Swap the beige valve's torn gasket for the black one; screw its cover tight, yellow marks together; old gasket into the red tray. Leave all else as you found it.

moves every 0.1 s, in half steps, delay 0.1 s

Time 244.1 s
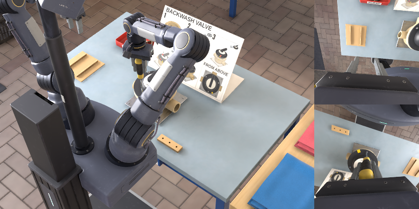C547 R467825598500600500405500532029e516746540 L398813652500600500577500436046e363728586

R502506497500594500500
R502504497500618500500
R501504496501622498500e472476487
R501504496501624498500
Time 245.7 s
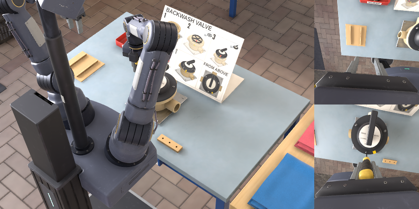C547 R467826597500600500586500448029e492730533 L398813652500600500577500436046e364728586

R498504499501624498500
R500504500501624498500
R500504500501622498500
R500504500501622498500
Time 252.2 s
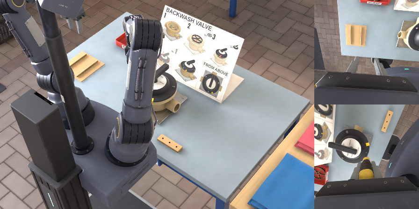C547 R467826598500600500461500408029e481727532 L398813652500600500577500436046e364728587

hold
hold
R501496496
R501490496500492500500
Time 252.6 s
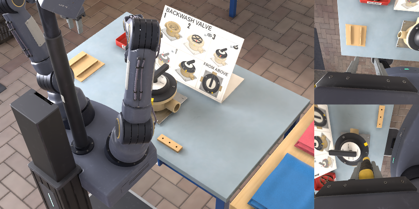C547 R467826598500600500450500414029e480727532 L398813652500600500577500436046e364728587

R501490496500450500500
R500494497500406500500
R501496496500386500500e534508500
R501498496500382500500
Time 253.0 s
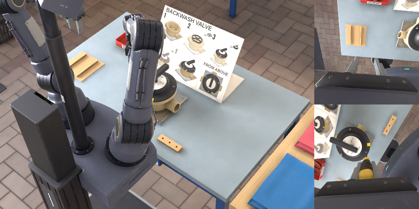C547 R467825598500600500494500400029e482727532 L398813652500600500577500436046e364728587

R501498496500380500500
R501498496500376500500
R501498496499378502500
R501500496499376502500
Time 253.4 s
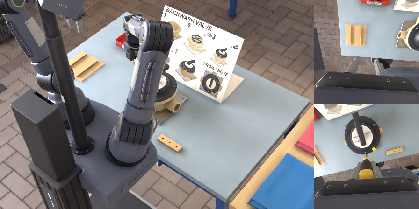C547 R467824597501600500573500431029e489729532 L398813652500600500577500436046e364728586

R502500497500376500500
R502498497500378500500
R502498497500380500500
R501498498502378501500
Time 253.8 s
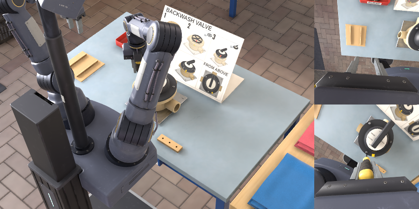C547 R467824597500600500599500515029e495731533 L398813652500600500577500436046e363728586

R501500498500380500500
R501500498500380500500
R500498500500378500500
R500498500500376500500e536522511
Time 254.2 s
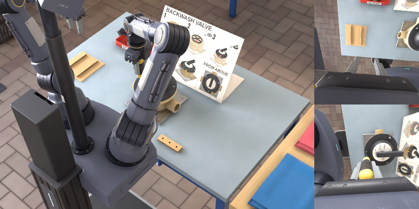C547 R468825597500600500551500586029e500734534 L398813652500600500577500436046e363728586

R500498500500376500500
R500500500502378501500
R500498500502380501500
R500500497500378500500
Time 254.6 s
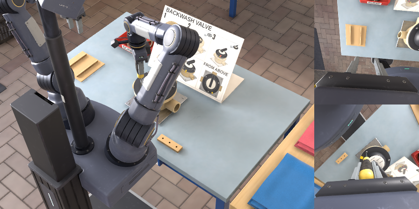C547 R468824598500600500475500597029e508739536 L398813652500600500577500436046e363728586

R498498499500376500500
R498500499500386500500
R498498499500428500500
R498498496500474500500
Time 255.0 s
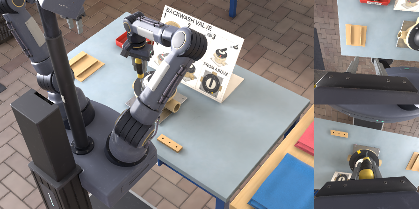C547 R467824598500600500409500542029e514744539 L398813652500600500577500436046e363728586

hold
R500500497
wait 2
R500500500
R500502500
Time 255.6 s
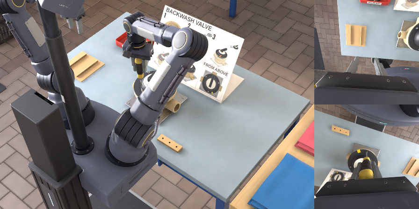C547 R467825598500600499405500532029e515745540 L398813652500600500577500436046e363728586

R500506497
R500510497500508500500
R500506497500550500500
R502506497500594500500e481482491
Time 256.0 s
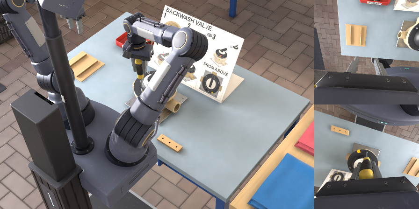C547 R467826598500600499406500534029e514745540 L398813652500600500577500436046e363728586

R501504496503616500500
R501504496501620498500
R501504496500622500500
R501504496500624500500
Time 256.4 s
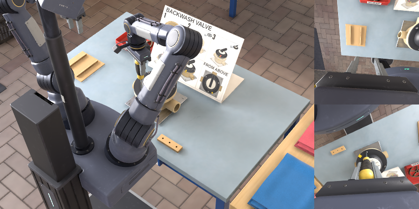C547 R468826598500600500446500584029e509740538 L398813652500600500577500436046e364728587

R501504496500622500500
R498504496501622498500
R498504496501624498500
R498504496503624500500
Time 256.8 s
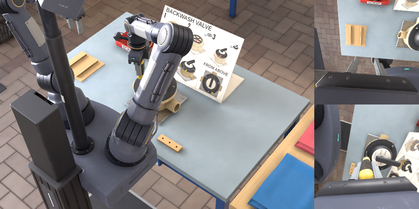C547 R468826598500600499542501591029e502735535 L398813652500600500577500436046e364728587

R498504496503622500500
R498504496502622501500
R500504497502624501500e478490496
R498504499500624500500
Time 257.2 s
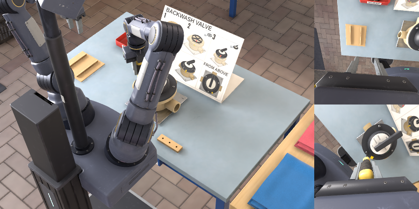C547 R467826597500600500597500525029e496732534 L398813652500600500577500436046e364728587

R498504499501622498500
R497504498501622498500
R498504499503622500500
R498504499501626498500
